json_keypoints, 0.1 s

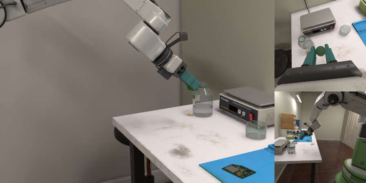R 456 -644 143, 41 -60 -69, -82 -57 1, 31. Camera -703 -852 441, 91 31 -26, 31 -95 -4
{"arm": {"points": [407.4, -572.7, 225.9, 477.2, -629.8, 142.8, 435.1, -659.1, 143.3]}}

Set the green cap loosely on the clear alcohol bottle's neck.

{"arm": {"points": [445.4, -570.3, 237.4, 508.0, -628.6, 152.6, 492.9, -641.6, 152.7]}}
